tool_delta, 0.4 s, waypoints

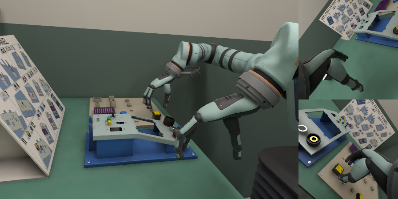R 43 238 719, -1 100 0, -96 -1 -29, 40, tips 13 13 104, 20 65 105, 6 66 105. L 114 190 333, 0 100 0, 100 0 -2, 81, tips 13 10 103, 17 -88 105, 3 -88 105. Base. Camera 294, 2 29 96, 100 -7 0

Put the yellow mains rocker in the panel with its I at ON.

R500500500500500506501t500499500i500500500m500499500 L500500500t500501500i500500500m500500500
